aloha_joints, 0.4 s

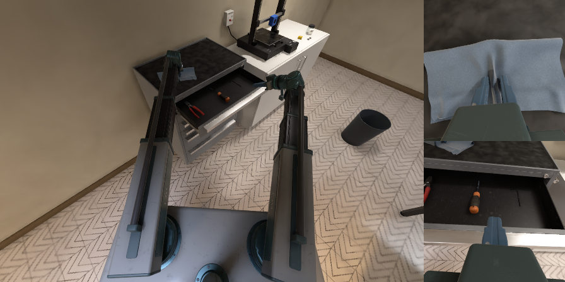R joints 14 123 126 50 -63 -70, 825 -197 180, 61 55 -57, 67 -74 1, 0. L joints 6 180 214 -8 -55 13, 973 285 124, 56 17 -81, 28 -96 0, 18. Torso joints 679. Camera 31 3 766, 56 3 -83, 6 -100 0
[0.096, 0.180, 0.214, -0.137, -0.960, 0.234, 0.23, 0.244, 0.123, 0.126, 0.868, -1.094, -1.216, 0.00, 0.679]

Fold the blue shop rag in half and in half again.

[0.092, 0.177, 0.211, -0.158, -0.933, 0.253, 0.06, 0.327, 0.126, 0.130, 0.884, -1.209, -1.302, 0.00, 0.678]
